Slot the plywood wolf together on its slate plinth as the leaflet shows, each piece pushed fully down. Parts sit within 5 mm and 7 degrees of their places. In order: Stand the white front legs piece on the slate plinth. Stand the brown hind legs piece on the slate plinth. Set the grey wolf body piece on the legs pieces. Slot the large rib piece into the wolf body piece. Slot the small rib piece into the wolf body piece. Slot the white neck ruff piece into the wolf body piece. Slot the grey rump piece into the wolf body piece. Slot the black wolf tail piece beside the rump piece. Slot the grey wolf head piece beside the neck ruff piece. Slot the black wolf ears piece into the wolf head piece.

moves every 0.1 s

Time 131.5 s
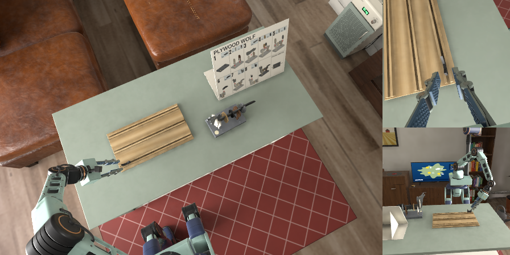C575 R412771277547585524544501410030e423646220

R504523504500499501486
R504519502
R503513501
R501506501
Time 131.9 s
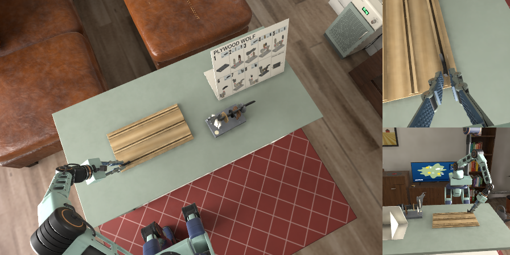C575 R414778278547585524545501411016e422650223

hold
R500500500
R501500499500500500484
hold
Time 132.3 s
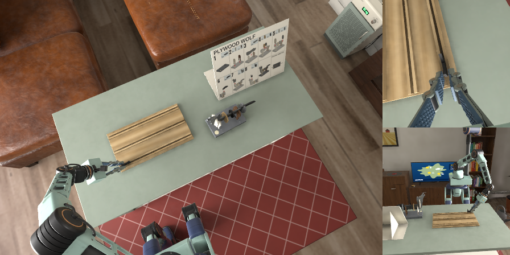C575 R414779278546585524545501411008e422651223

R500500500
hold
hold
hold
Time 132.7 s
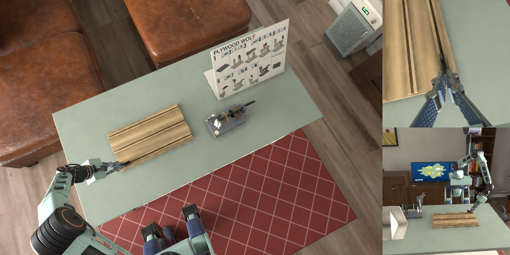C575 R414779278546585524545501411005e422651223

R500493500
R501484500
R506475502500497501500
R513469506499493501500
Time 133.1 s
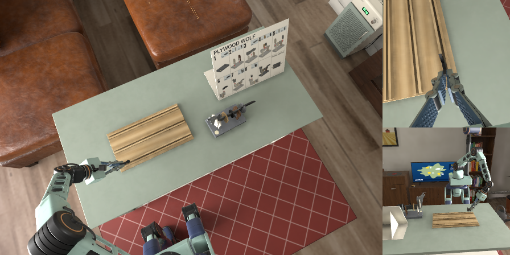C575 R415771279545586526548502412005e424645222

R525467510498488502500
R535467514498485503500
R540470515498485503500
R541474515497485502500e543469495
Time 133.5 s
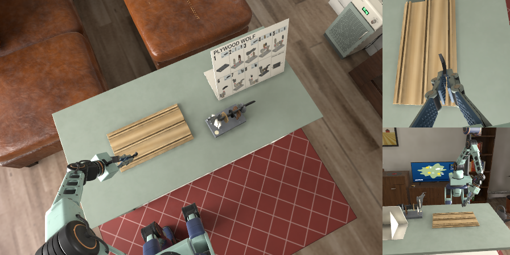C575 R429758284536588532564502423005e439630218

R542476516497484502500
R543477516497484502500
R544478517498485501500
R543479517498485501500
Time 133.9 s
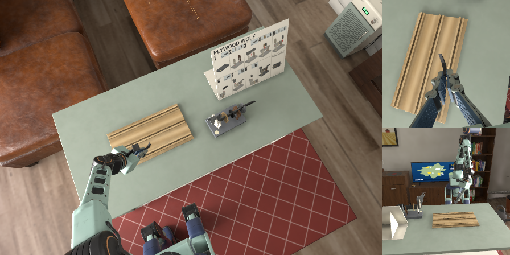C575 R450747292525590536582501443005e457619215

R544479517498484501500
R545478516499484501500
R544478516499484500500
R543479516499484500500
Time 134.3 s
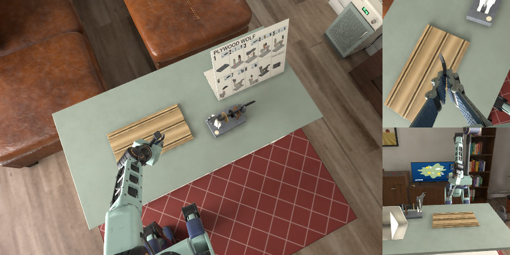C575 R469737299515591539593500464005e474613211

R544479517500484500500
R545478517501483500500
R545478517501483499500
R545478517501484499500
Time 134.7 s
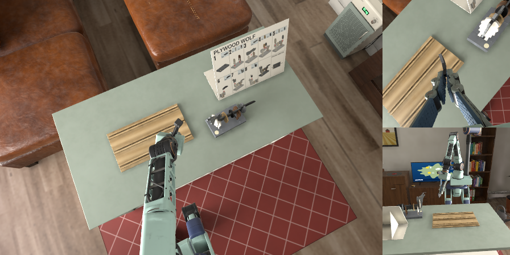C575 R487729305507590542599500484005e488611207

R545479517501484500500
R545479516502483500500e539504495
R545479516503483500500
R547479517504484500500
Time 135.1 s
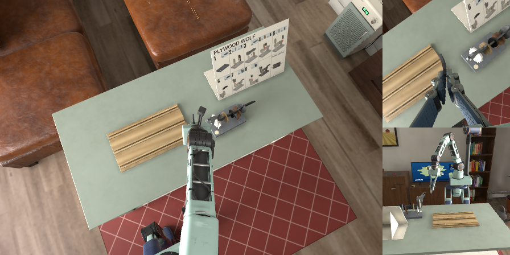C575 R509719313496589545599499511005e504613205

R546483517504484500500
R546487517503484500500
R548494517504484501500
R545503517504484501500
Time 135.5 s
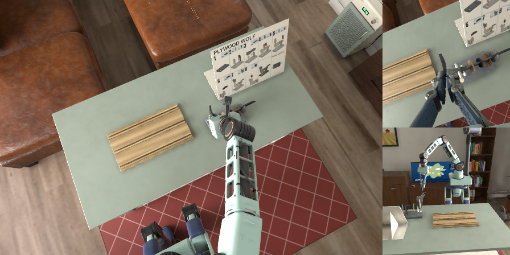C575 R529714320484587546594499535005e522620207

R536516513504486501500
R522525509503489501500
R511524505502493500500
R504517501
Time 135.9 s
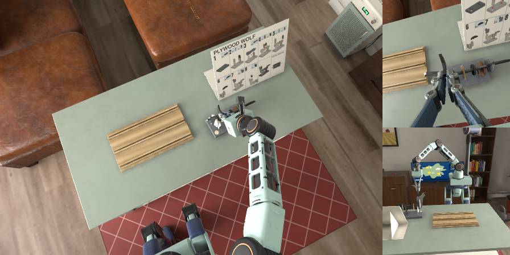C575 R538723324476586546588499548005e536632212

R501508499
R500503499501500500500
hold
hold
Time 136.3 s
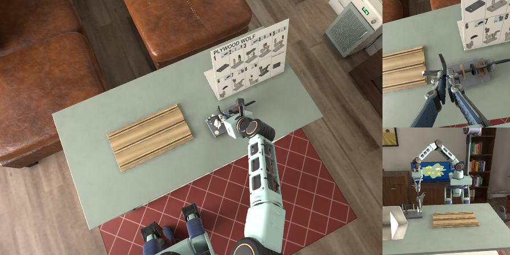C575 R538725323476585547588498548005e537633211

R499500500499500500500
R499502501
R500503501
R501504500
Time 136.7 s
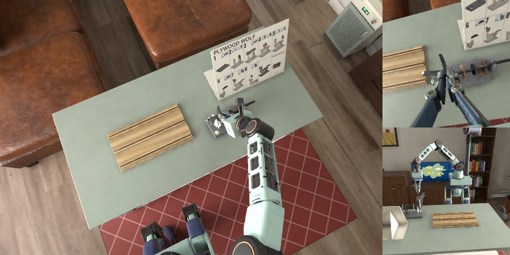C575 R538726324476586546588499548005e537633212

R500505500
R500506500
R500506500
R500505500
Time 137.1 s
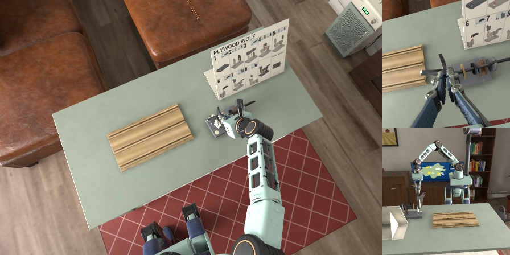C575 R538728324476586546588499548005e538634213

R500505500
R500505500
R500505500
R499506500
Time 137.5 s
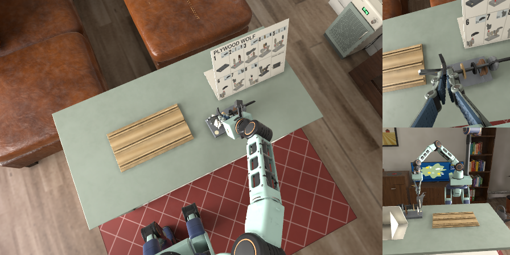C575 R538730324476586546588499548005e538635213

R499506500
R500506500
R501505500
R500505500
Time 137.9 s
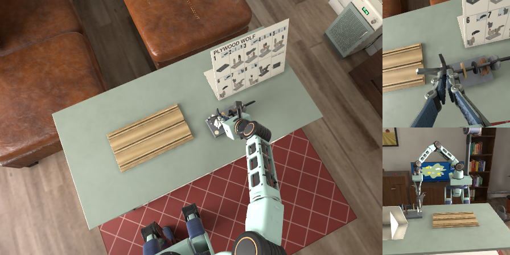C575 R538733324476586546588499548005e539636214

R500505500
R500506500
R500506500
R500505500
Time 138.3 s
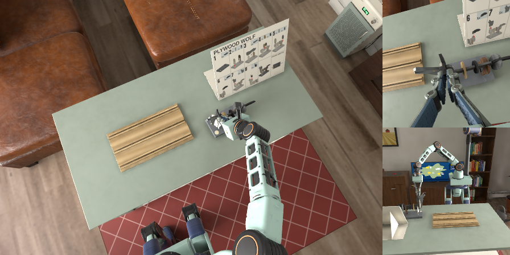C575 R538736324476586546588499548005e539637214

R500505500
hold
R500500500
R500500500
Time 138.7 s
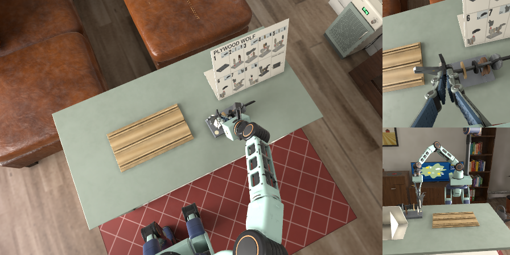C575 R538736324476585546588499548005e540637214

hold
hold
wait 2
R500501500500500500511
hold
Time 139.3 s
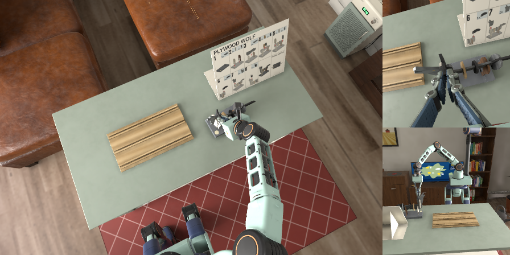C575 R538736324476585546588499548005e540637214

R500500500
hold
hold
R501496499
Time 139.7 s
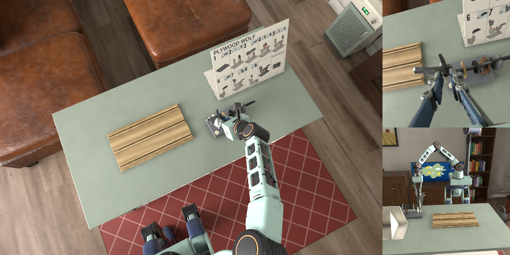C575 R538736324476585546588499548017e540637214

R501490498
R502481496
R503473494500500500533
R506467489
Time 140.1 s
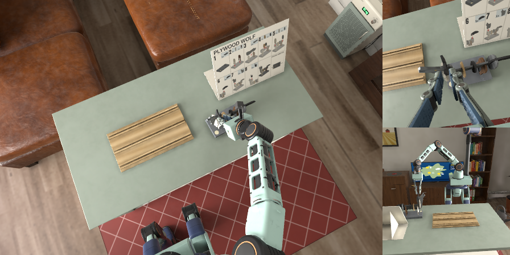C575 R539728322476585546588498548017e538633211

R508463485
R510469481
R511477479
R510487481
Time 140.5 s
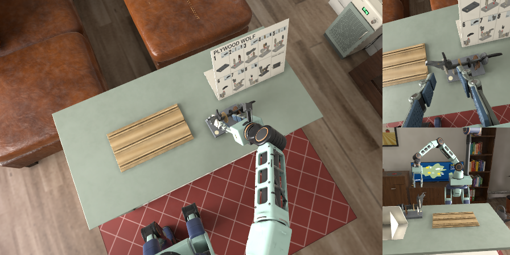C575 R543715314477586546588498548050e535627203

R507492486
R504497493
R502499497
hold
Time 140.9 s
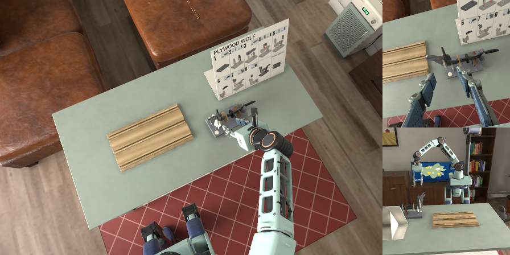C575 R545713310476586546588498548050e535625199

hold
hold
hold
hold
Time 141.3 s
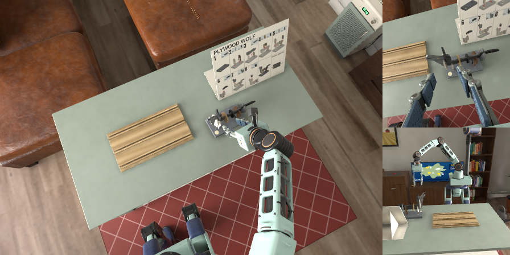C575 R545713310476586546588499548050e535625199

hold
hold
hold
hold
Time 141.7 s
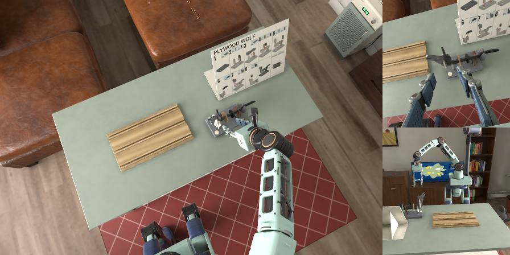C575 R545713310476586546588499548050e535625199

done
